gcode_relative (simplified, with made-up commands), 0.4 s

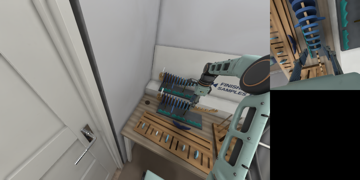R 606 2 173, 1 1 -100, 100 -1 1, 63. Base. Camera -3 173 700, 68 34 -64, 44 -90 0

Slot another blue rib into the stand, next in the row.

G91 G1 X-73.5 Y28.1 Z9.8 A-0.3 B0.4 C-1.4 S62.7
